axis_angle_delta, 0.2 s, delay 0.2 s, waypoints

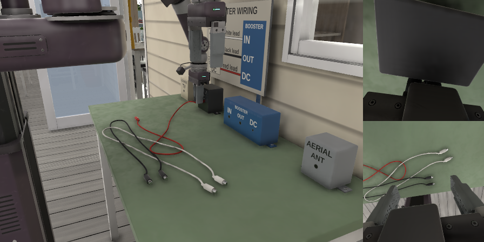R 322 -132 1045, 0 0 -100, 0 -100 0, 94. L 512 289 810, -1 0 -100, 0 -100 0, 11. Base. Camera 5 -737 1145, 36 86 -35, 92 -39 -2

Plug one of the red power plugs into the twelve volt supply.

right position: 0.2 0.0 0.0; rotation: 0.45 0.89 -0.03 0.1
left position: 0.3 0.1 0.0; rotation: 0.02 -0.99 -0.16 1.0; gripper: 0.0
base: 0.1 0.0 0.0
